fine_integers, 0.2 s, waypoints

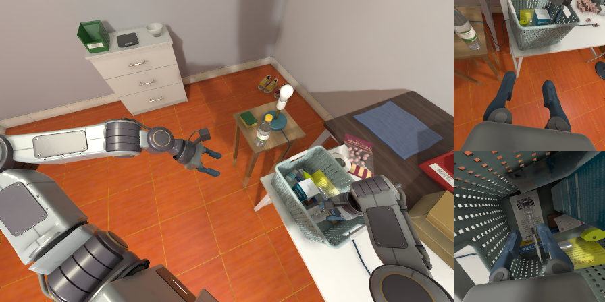R 486 -219 106, -20 14 -97, 58 82 0, 27. L 362 176 261, 38 -67 -64, -87 -50 0, 44. Base. Camera 215 37 689, 42 28 -87, 55 -83 0
48572,-21888,10591,-8807,-27721,-1087,2695,36211,17645,26050,21778,-12606,10133,4419,0,0,0

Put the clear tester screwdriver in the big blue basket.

48572,-21888,16591,-8798,-27687,-1064,4995,36271,17614,26057,21779,-12607,10130,4419,-9,-16,-1
